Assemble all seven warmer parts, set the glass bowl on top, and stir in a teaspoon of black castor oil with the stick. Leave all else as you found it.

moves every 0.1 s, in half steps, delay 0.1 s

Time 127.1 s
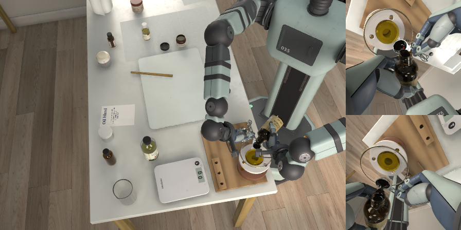C559 R549756385594523525472594518000t512536604i519539604m506542604r491536547e522688438 L563747386495497600498400497042t513488604i518434606m504433605r490436602e624690363

hold
hold
hold
hold
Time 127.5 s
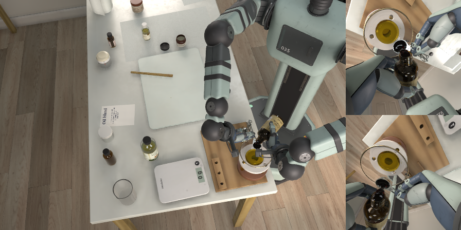C559 R549756385594523525472594518000t512536604i519539604m506542604r491536547e522688438 L563747386495497600498400497042t513488604i518434606m504433605r490436602e624690363

Lm499507499r500503499
L501500504498500501500
L501506504488500509500
L500510504478500520500
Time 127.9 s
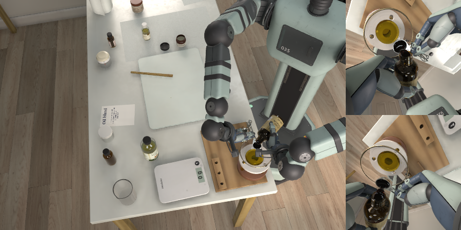C559 R549756385594523525472594518000t512536604i519539604m506542604r491536547e522688438 L564747386495499600499400498042t513488604i517434606m503433606r489436602e626690363

L500510504473498524500
L501508504475498523500
L501504504484500515500
L500500504493500505500
